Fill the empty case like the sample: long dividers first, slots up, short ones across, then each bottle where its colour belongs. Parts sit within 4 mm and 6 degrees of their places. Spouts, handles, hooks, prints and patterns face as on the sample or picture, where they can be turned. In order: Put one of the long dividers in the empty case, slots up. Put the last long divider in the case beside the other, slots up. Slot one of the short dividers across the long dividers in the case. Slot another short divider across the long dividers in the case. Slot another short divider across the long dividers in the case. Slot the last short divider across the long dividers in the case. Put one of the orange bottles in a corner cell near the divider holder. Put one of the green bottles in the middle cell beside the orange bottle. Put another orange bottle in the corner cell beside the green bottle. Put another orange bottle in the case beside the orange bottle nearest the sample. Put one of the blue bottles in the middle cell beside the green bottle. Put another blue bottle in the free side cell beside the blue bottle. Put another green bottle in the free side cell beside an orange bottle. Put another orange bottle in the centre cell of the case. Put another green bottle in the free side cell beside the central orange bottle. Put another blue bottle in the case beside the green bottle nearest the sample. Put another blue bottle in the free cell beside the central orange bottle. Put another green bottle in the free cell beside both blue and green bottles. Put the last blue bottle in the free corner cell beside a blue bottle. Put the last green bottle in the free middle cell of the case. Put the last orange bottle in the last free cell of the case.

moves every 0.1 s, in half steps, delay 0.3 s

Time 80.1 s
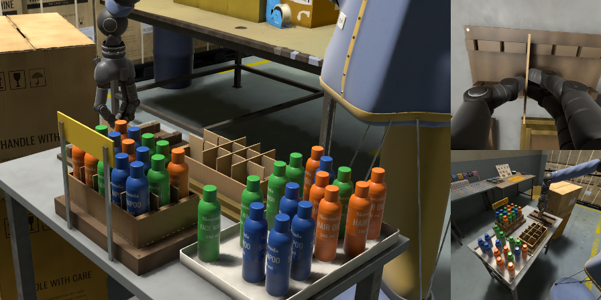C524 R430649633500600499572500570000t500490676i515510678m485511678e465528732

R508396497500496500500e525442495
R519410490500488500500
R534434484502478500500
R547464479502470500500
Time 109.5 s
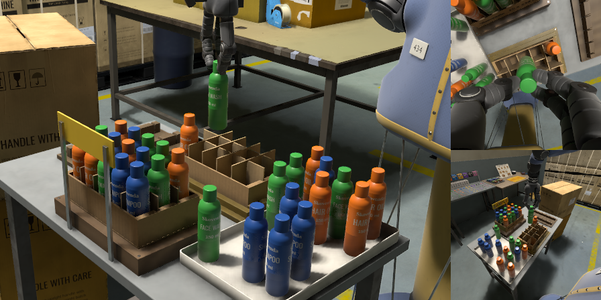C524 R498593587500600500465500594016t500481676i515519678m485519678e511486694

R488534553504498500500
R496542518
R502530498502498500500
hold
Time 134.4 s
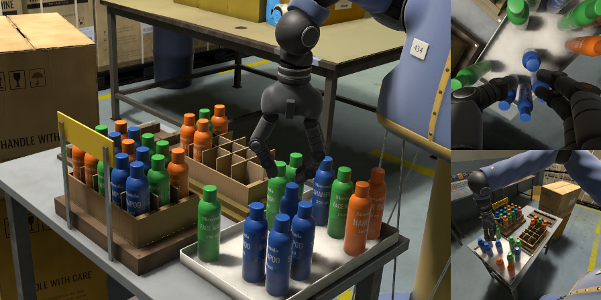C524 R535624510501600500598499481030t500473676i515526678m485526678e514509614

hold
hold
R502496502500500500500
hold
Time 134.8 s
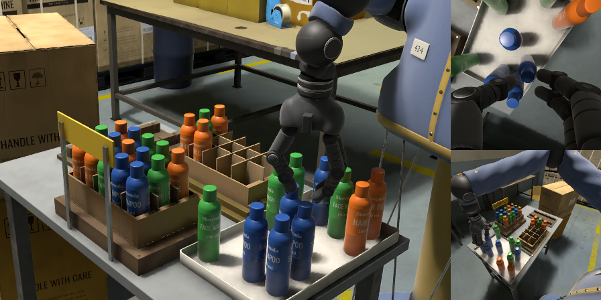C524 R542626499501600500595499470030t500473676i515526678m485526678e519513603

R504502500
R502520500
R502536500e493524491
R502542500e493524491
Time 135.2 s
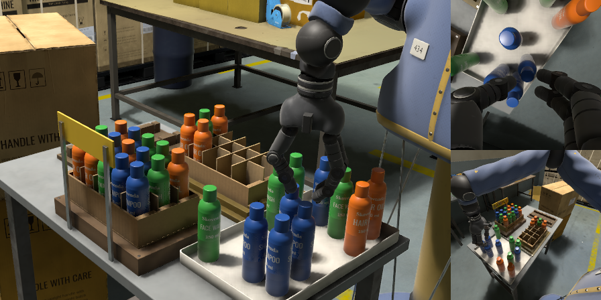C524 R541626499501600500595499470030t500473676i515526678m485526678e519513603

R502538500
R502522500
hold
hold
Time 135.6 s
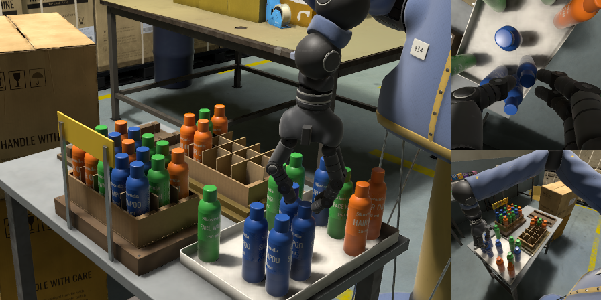C524 R542632499501600500595499470030t500473676i515526678m485526678e518516602

hold
R502498500
hold
R502500502
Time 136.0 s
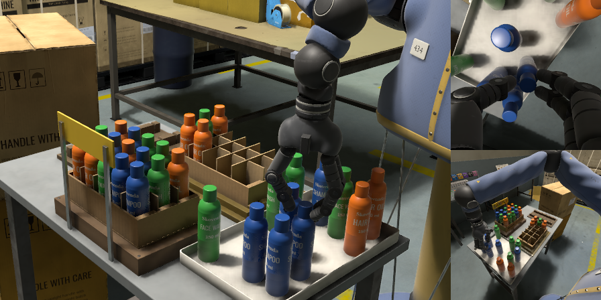C524 R541635499501600500595499470030t500473676i515526678m485526678e517518602

hold
hold
hold
Rt500505500i500494500m500495500
hold
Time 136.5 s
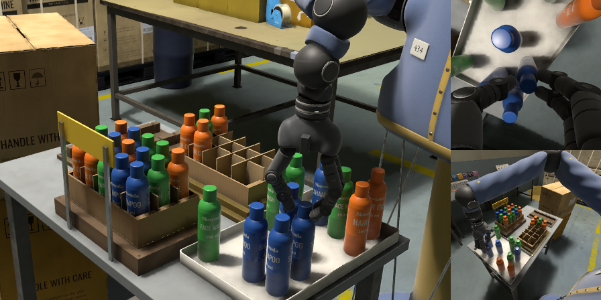C524 R541635499501600500595499470030t500473676i515526678m485526678e517518602

Rt500505500i500494500m500495500
Rt500505500i500494500m500494500
Rt500505500i500494500m500495500
Rt500501500i500498500m500499500
Rt500504498i500497498m500497498
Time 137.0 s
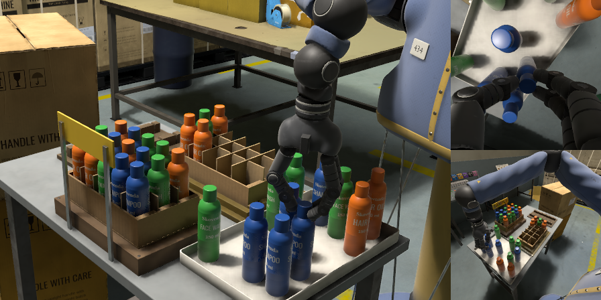C524 R541635499501600500595499470020t500478677i515520679m485521678e517518602

Rt500508497i500494497m500494497
Rt500510496i500492497m500492497
hold
R504480500t500510496
R502448500
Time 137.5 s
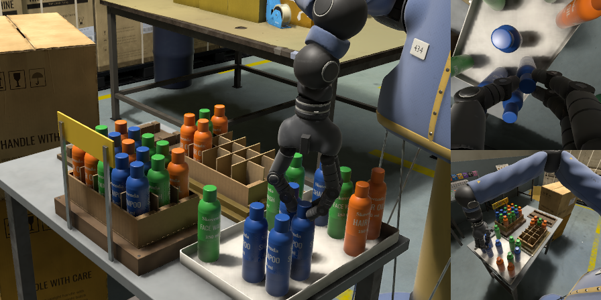C524 R541635499501600500595499470016t500480677i515518678m485519678e517518602

R502416500500498500500t500509497
R502394500500494500500i500492497e524442515
R504384500500492500500e532434516
R502382498500492500500e537434514
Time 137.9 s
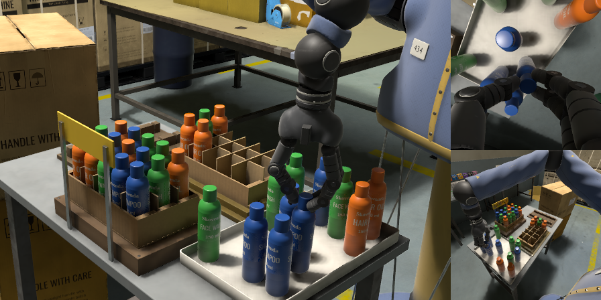C524 R541629499501600500595499470015t500481676i515518678m485519678e518515603

R499388506500490500500e544424519
R494392521502490500500e561398533
R482414548502490500500e544406555
R471448579500490498500e501440579
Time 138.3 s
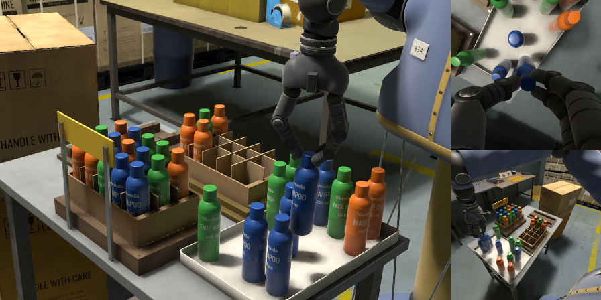C524 R541605500501600499597499476015t500481676i515517678m485519678e523502607

R460482602500490498500e467474595
R453496609500492498500e457486598
R457500608500492500500e459492596
R460496604502492500500e465492597
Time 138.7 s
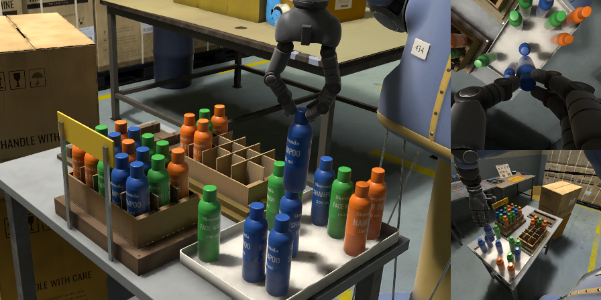C524 R537591512501600499599499484015t500481676i515517678m485519678e530483620

R464496605502490500500e471494595
R462496604502490498500e475496596
R460498606502492498500e477498598
R458498606502492500500e481500598
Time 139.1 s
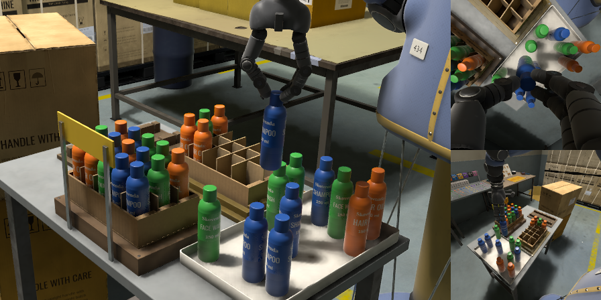C524 R526591534501600499599499490015t500481676i515517678m485519678e522480642

R460498604502492500500e485500597
R460498604502492500500e489502597
R460496606502492500500e493504598
R462496604502490500500e497506598
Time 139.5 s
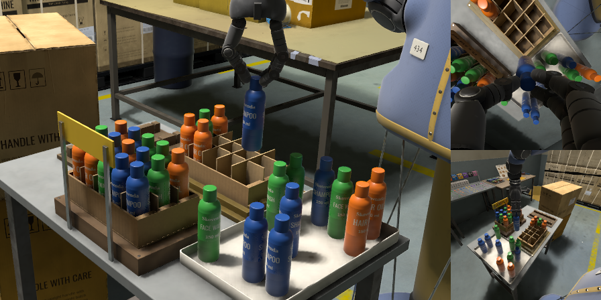C524 R517591557502600499600498496015t500481676i515517678m485519678e517479664

R462498604502490500500e501508597
R460496604502492500500e503510595
R462506598502492500500e500516589
R466522587502492500500e495522576
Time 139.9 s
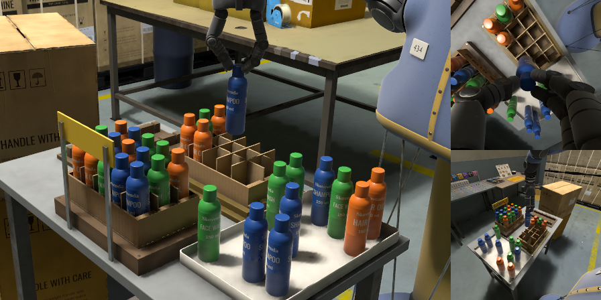C524 R508591579502600499600498503015t500481676i515517678m485519678e515480686

R477540562502492500500
R491550529502494500500e471542523
R502542504502496500500e472538501
R502520496
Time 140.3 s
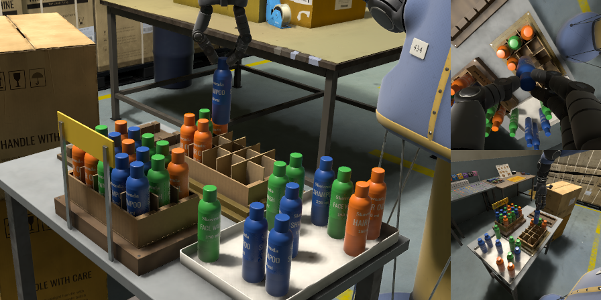C524 R499594599502600499600498509015t500481676i515517678m485519678e515483705

hold
hold
hold
hold
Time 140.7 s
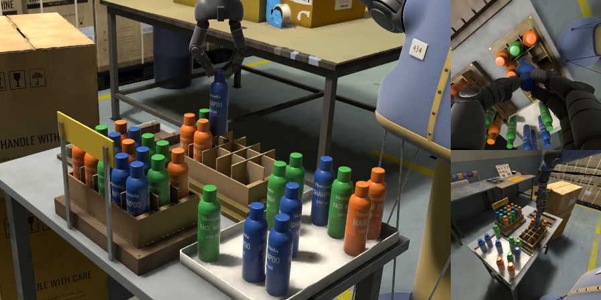C524 R498602601502600500599498512015t500481676i515517678m485519678e511489707

hold
R502498496
hold
Ri500494498
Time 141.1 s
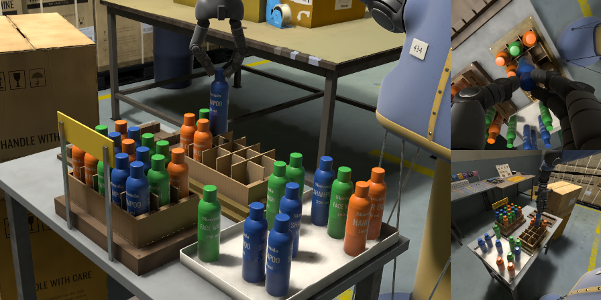C524 R498602601502600500599498512015t500481676i515517678m485519678e511489708

R504496498
hold
R502500498500498500500
R502516498500494500500
R502532500500492498500
R502536500500494498500
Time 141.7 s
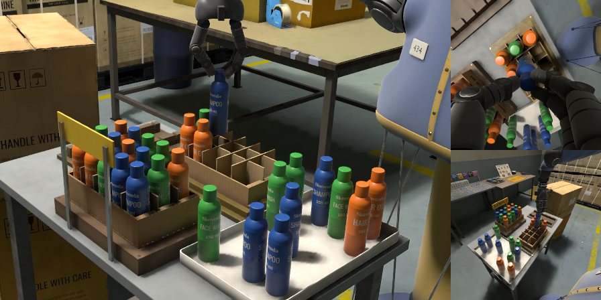C524 R498602601502600500599498512015t500481676i515517678m485519678e511489707

R502534500
R504538498e484520496
R506548499e481524494
R504564498e475534491
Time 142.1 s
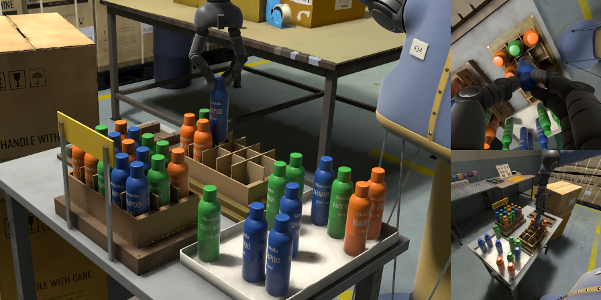C524 R498607601503600500599497516015t500481676i515517678m485519678e508492706

R502574500e471540491
R502570500
R502554498
R504538498
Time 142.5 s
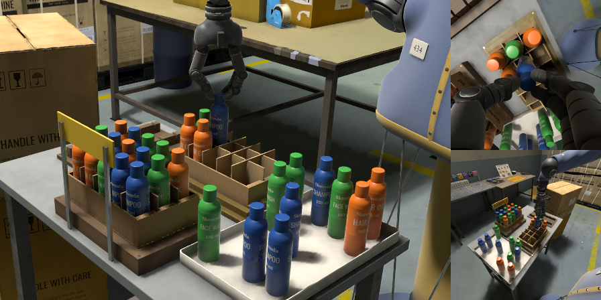C524 R498618601503600500599497516015t500481676i515517678m485519678e505497704

R504522498
R504510500
R504510500500498500500
hold
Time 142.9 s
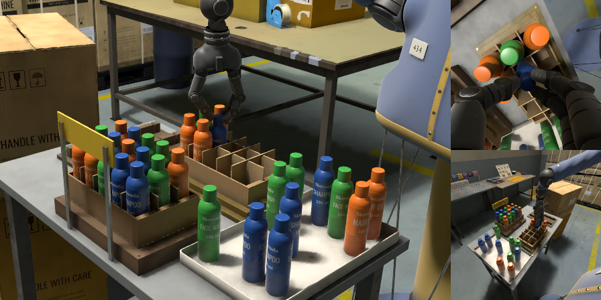C524 R498631601503600500599497516015t500481676i515517678m485519678e500503702

R502510500
Rt500507498i500496499m500495499
Rt500502500i500498500m500498500
R504508500t500499500i500501500m500501500
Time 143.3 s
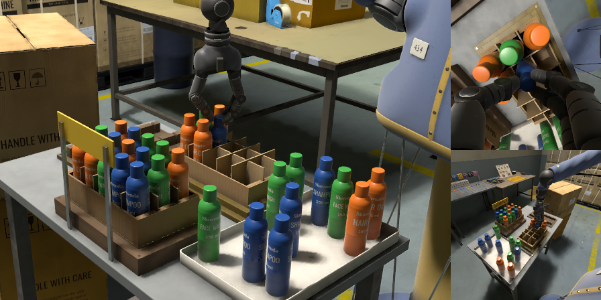C524 R498631601503600500599497517014t500481676i515517677m485519677e500504702

Rt500498500i500502500m500502500
R504502500t500497500i500503500m500503500
R504496500t500496500i500504500m500504500
R504488500t500495500i500506500m500505500
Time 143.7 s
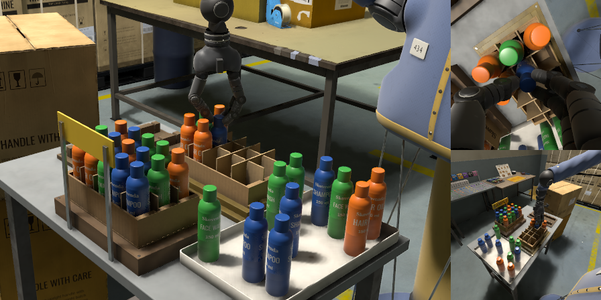C524 R498632601503600500599497517017t500479676i515518678m485520678e500504702

R504464498500500504500
R509442493499498506500m500502500e521468506
R533450472499494506500e518466482
R560472449500488502500e508476451
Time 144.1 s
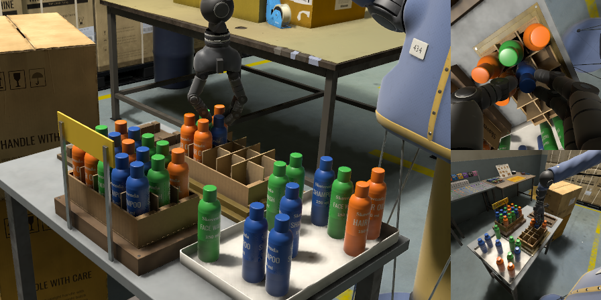C524 R498631601503600500599497517027t500475676i515523678m485525678e500504702

R576490432500486500500e500484432
R578496431500486500500e498486427
R580496433500486500500e501490426
R580496435500486498500e503492426
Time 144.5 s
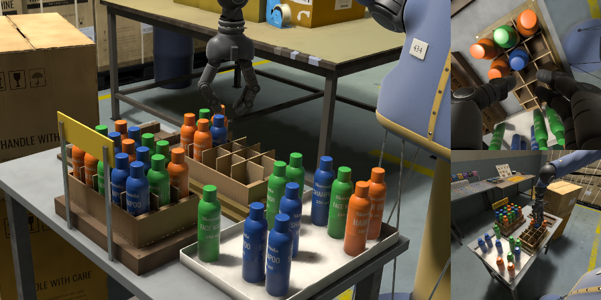C524 R506623594500600499597500523030t500473676i515525678m485526678e503497698

R582498435500484498500e505492424
R580496431498484500500e507492422
R580498433498486500500e509494423
R580500433500486498500e509496421
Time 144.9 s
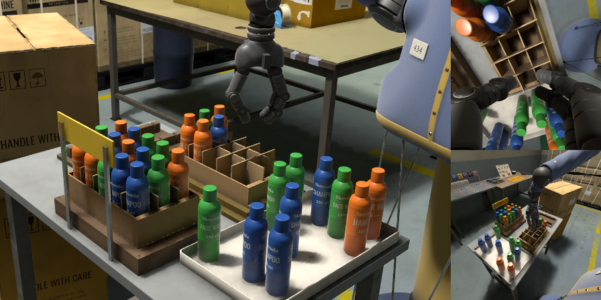C524 R523623580500600500595500532030t500473676i515525678m485526678e504494681

R578500435500486498500e511500421
R576500436498486500500e515500421
R574502438498486500500e517500423
R571504442498486500500e517504425
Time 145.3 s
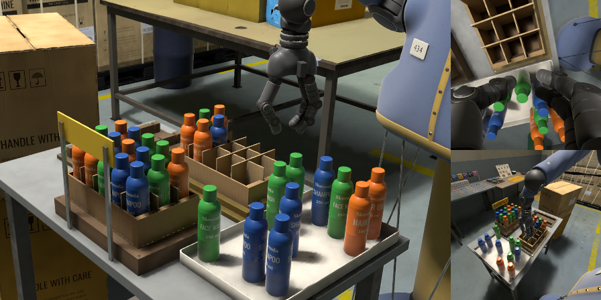C524 R540623566500600500591500543030t500473676i515525678m485526678e508491663

R558510452500488498500e513510437
R540514464500492498500e507512455
R522510482498496500500
R509502495498498500500
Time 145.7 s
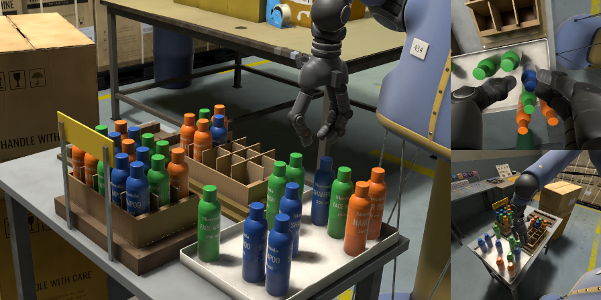C524 R555624554500600500586500551030t500473676i515525678m485526678e512490645

hold
hold
R502518500
R502538498
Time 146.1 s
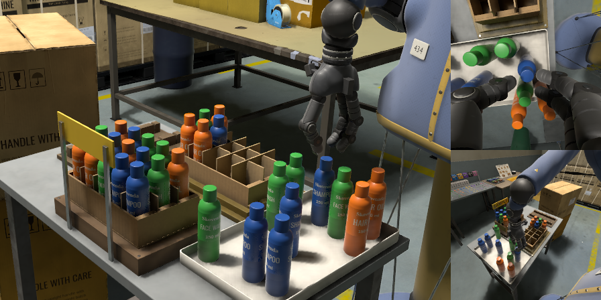C524 R558626550501600500584500554030t500473676i515525678m485526678e514491639

R502548500
R502540498
R504522500
R504506500
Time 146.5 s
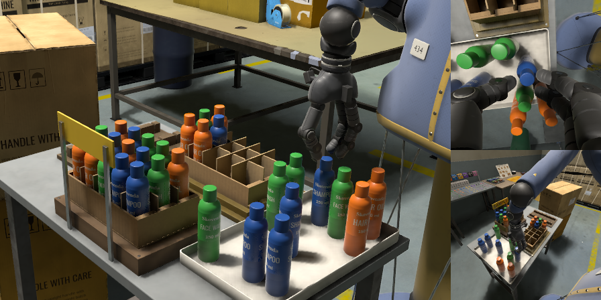C524 R558631550501600500584499554030t500473676i515525678m485526678e512494637

hold
hold
Rt500504500i500497500m500497500
Ri500496500m500496500
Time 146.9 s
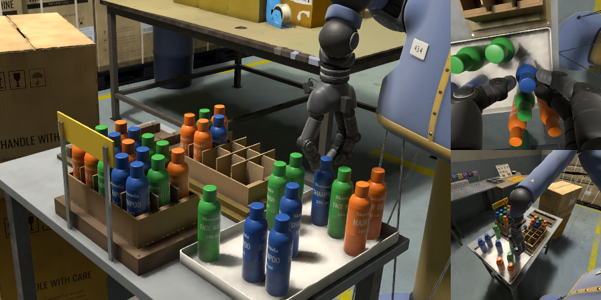C524 R558635550501600500584500554030t500473676i515525678m485526678e511497635

Rt500504500m500496500
Rt500504500i500496500m500496500
Rt500504500i500496500m500496500
Rt500504500i500496500m500496500
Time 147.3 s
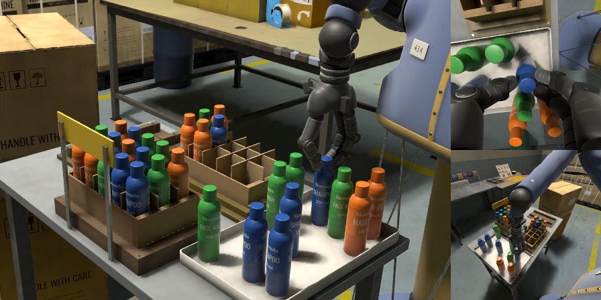C524 R558635550501600499584500554024t500477676i515523678m485523678e511497635

Rt500499500i500501500m500496500
Rt500503499i500498499m500499499
Rt500507497i500496498m500496498
hold
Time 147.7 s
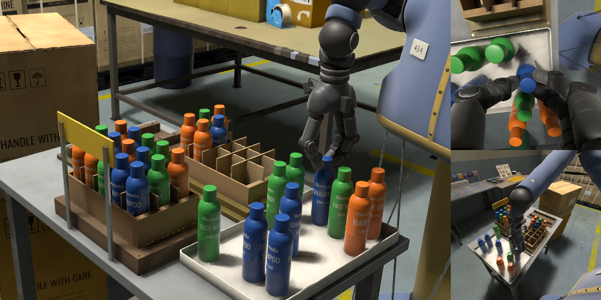C524 R558635550501600499584500554018t500479677i515520678m485520678e511497635

R502492498i500496499
R502468498e509480511
R504440498500502500500i500495499e517462524
R504412498500508500500
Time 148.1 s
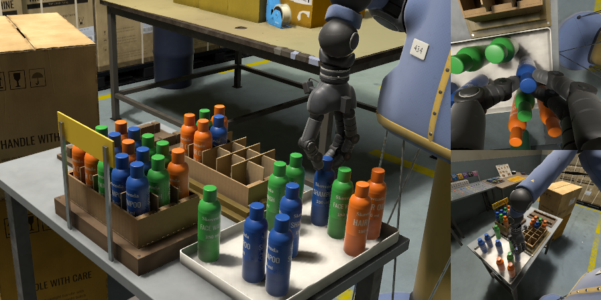C524 R558635550501600500584500554016t500480676i515520677m485519678e511498635

R504396500500514500500t500507498m500495499
R502390500500518500500i500494498m500494498
R502392498502518500500t500508497i500493498e529450542
R500394500502518500500t500509497m500493498e534450540
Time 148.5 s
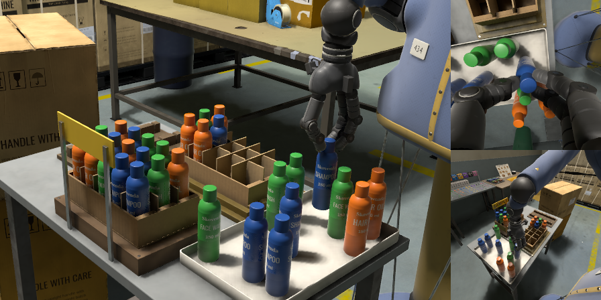C524 R558622550501600499586500551016t500480676i515519678m485519678e514491640

R493396507502518500500e527456547
R472424535500520500500e506474567
R451454559500520498500e490490583
R437480577502518498500e479506592
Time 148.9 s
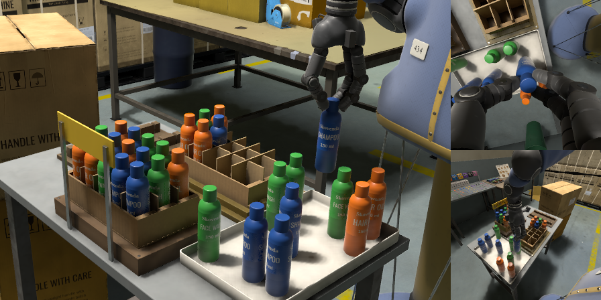C524 R558599551501600499592500539016t500481676i515519678m485519678e520480649

R434492581502518500500e480512590
R436500581502518500500e480516590
R436498579502516500500e483516591
R436498579502516500500e488518589
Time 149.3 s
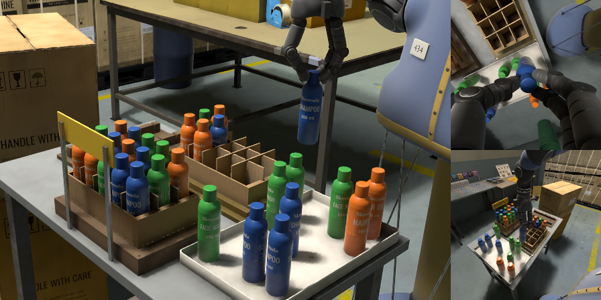C524 R547590564502600499597499526016t500481676i515519678m485519678e519476666

R436498579502518500500e490518589
R436500579502518500500e492520586
R436502579502518502500e494522584
R437506575502516502500e495526580
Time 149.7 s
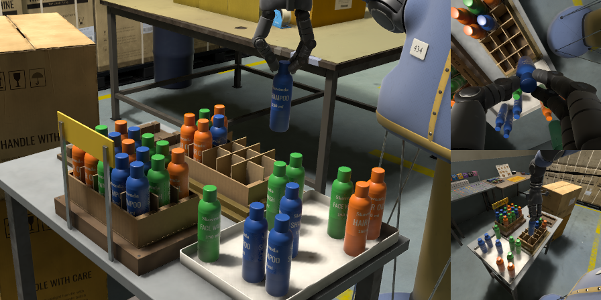C524 R532591581502600499599498513016t500481676i515519678m485519678e515480686

R439510574502518500500e493528576
R444520570502518500500e492532568
R448530564502518502500e491536559
R465538544502516502500e487534539
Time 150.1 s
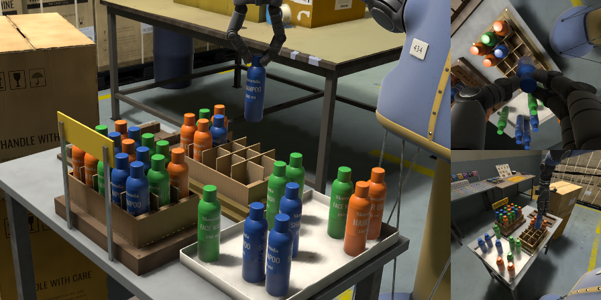C524 R518592597503600499600497501016t500481676i515519678m485519678e514485705

R483538524502512500500
R495524507502508500500
hold
R504496498
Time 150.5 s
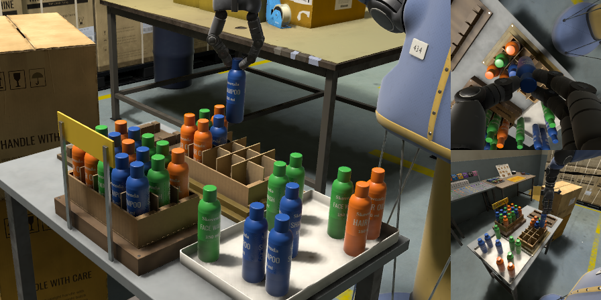C524 R508599609503600499599497488016t500481676i515519678m485519678e512492717

hold
hold
hold
R500516500
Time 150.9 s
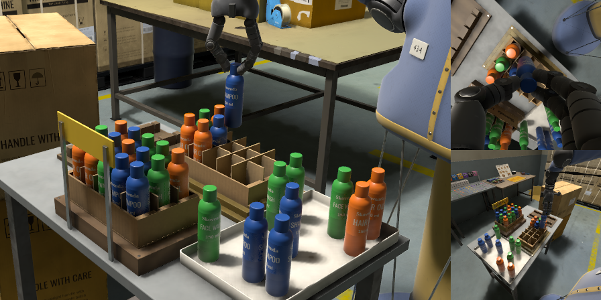C524 R507602610503600499599497486016t500481676i515519678m485519678e511493718

R500532500500500498500
R500538500
R502534498
R504538498e486518496
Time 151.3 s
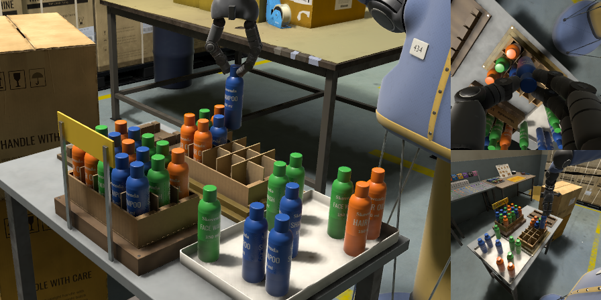C524 R507604610503600499599497486016t500481676i515519678m485519678e510494717

R504546498e485522494
R504562500e477532493
R504572500e473542493
R502568500e473540493
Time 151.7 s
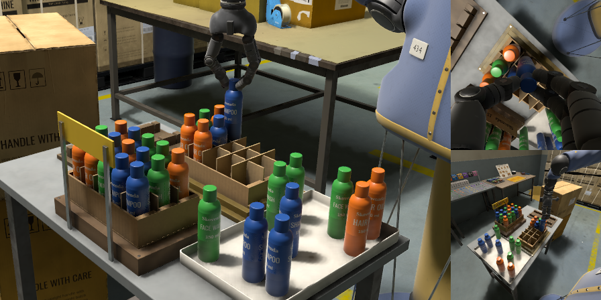C524 R507613610504600500599496486016t500481676i515519678m485519678e507498716

R502556498e479534494
R504536498
R506522501
R504508500
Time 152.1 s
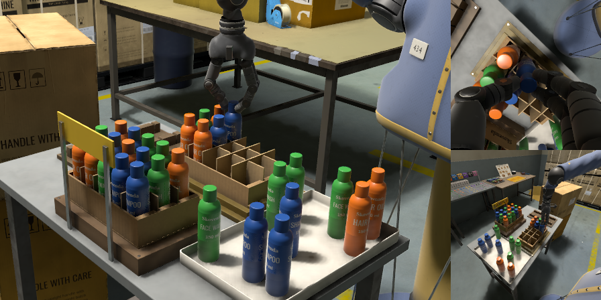C524 R507628610504600500599496486016t500481676i515519678m485519678e502505713

R502500498
hold
R502496498
hold
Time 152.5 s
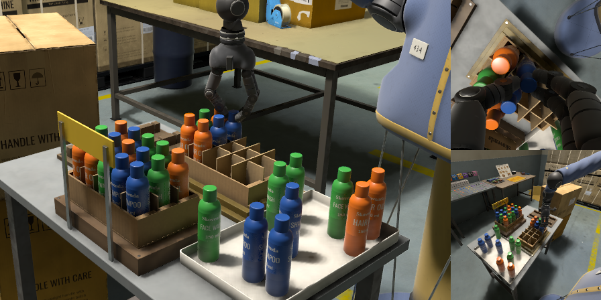C524 R507632610504600499599496486016t500481676i515519678m485519678e500508712

hold
hold
R504496500
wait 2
Rt500507497i500492497
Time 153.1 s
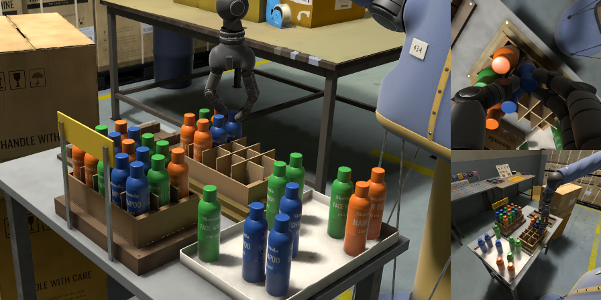C524 R507632610504600499599496486016t500481676i515519678m485519678e500508712

hold
R502498498
R502500498
R502504500500502500500
R502506500
